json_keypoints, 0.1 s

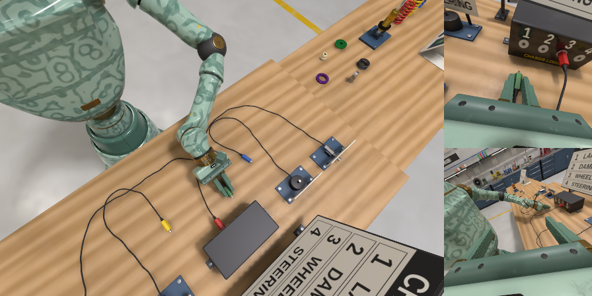R 380 -261 332, 6 97 -25, 98 -9 -15, 110. L 624 205 22, 82 5 -58, 7 -100 0, 16. Base. Camera 709 83 724, -28 26 -92, 60 80 4
{"right": {"points": [373.5, -376.5, 362.4, 316.1, -254.4, 341.5, 444.1, -266.7, 322.6]}, "left": {"points": [525.9, 199.0, 90.7, 624.9, 187.0, 21.6, 622.5, 223.4, 21.5]}, "base": [0.0, 0.0, 0.000]}

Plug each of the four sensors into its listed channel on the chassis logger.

{"right": {"points": [373.3, -376.5, 362.5, 316.0, -254.4, 341.6, 444.0, -266.7, 322.8]}, "left": {"points": [537.9, 200.9, 112.4, 636.2, 197.0, 43.1, 634.9, 217.2, 43.0]}, "base": [0.1, 0.0, 0.000]}
